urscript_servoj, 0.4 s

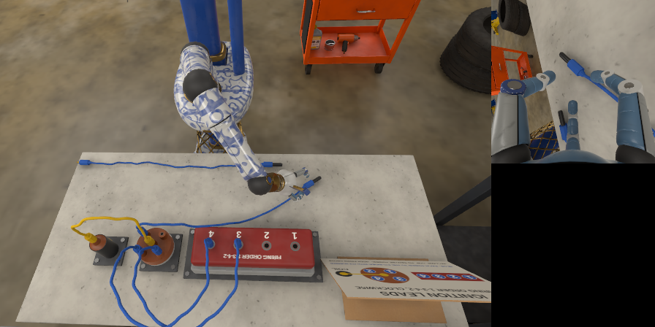R joints -11 60 24 79 28 54 63, 461 385 67, -39 57 -72, 39 -61 -69, 62, tips 0 -39 147, 34 19 147, -34 19 147. Torso joints 548. Base. Camera 960 234 1014, -52 -4 -85, -2 100 -3
servoj([-0.1905, 1.0522, 0.4223, 1.3769, 0.4856, 0.9481, 1.1000])
rq_move(143)
set_thumb([0.000, -0.039, 0.147])
set_index([0.034, 0.019, 0.147])
set_middle([-0.034, 0.019, 0.147])
set_torso([0.548])
set_base([0.000, 0.000, 0.0000])

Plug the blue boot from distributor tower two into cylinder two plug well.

servoj([-0.1939, 1.0903, 0.4287, 1.3327, 0.4960, 0.9569, 1.0999])
rq_move(144)
set_index([0.034, 0.019, 0.146])
